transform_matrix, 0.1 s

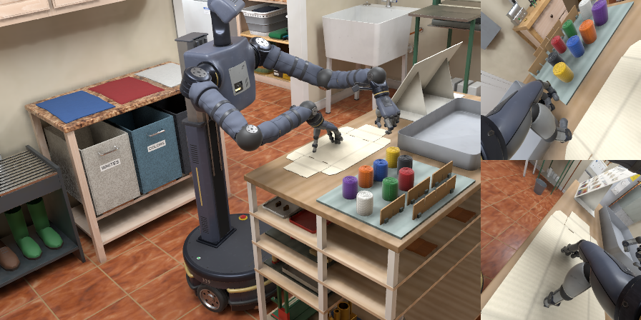R 451 97 20, 1 1 -100, 29 96 1, 96, tips 16 -12 123, 21 105 125, 4 106 126, -13 106 122, -28 105 102. L 674 169 91, -5 5 -100, -76 64 7, 26, tips 17 -19 106, 16 -75 108, 6 -44 75, -10 -40 67, -22 -39 60. Base. Camera 1312 -1675 973, -53 72 -45, 83 55 -9
right matrix: -0.956 0.292 0.006 0.451 0.292 0.956 0.005 0.097 -0.004 0.007 -1.000 0.020; gripper: 0.096; thumb: 0.016 -0.012 0.123; index: 0.021 0.105 0.125; middle: 0.004 0.106 0.126; ring: -0.013 0.106 0.122; little: -0.028 0.105 0.102
left matrix: -0.643 -0.764 -0.052 0.674 -0.766 0.641 0.045 0.169 -0.001 0.069 -0.998 0.091; gripper: 0.026; thumb: 0.017 -0.019 0.106; index: 0.016 -0.075 0.108; middle: 0.006 -0.044 0.075; ring: -0.010 -0.040 0.067; little: -0.022 -0.039 0.060
base: 0.000 0.000 0.000

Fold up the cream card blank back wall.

right matrix: -0.957 0.292 0.008 0.451 0.292 0.957 0.005 0.097 -0.006 0.007 -1.000 0.007; index: 0.021 0.105 0.124
left little: -0.021 -0.039 0.060
